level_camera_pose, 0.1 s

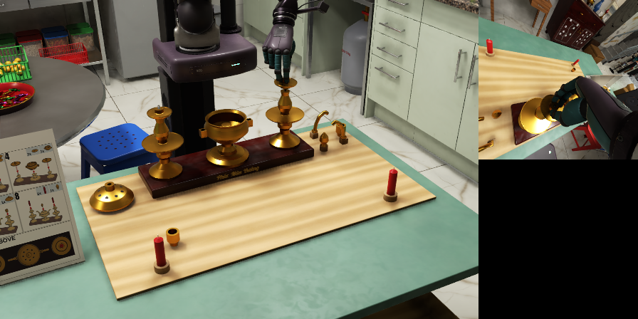R 108 568 1420, 2 100 -4, -29 -3 -96, 12, tips 16 32 125, 23 61 126, 5 57 124, -10 43 56, -22 42 51. Base. Camera 809, -1 50 86, 100 3 0
R527642605502600496471497404012t500500500i500500500m500500500r500500500l500500500 B500500500

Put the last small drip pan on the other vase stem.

R527644605502600496471497404000t502518494i498489496m500493497l501500500
